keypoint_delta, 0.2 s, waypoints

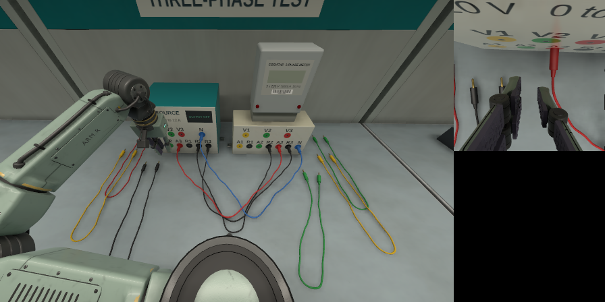R -231 391 396, -1 98 21, 100 1 1, 19. Base. Head 0 46. Camera 487, 0 72 70, 100 0 0

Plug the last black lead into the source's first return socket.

R468500480498500499498500501 B500500500
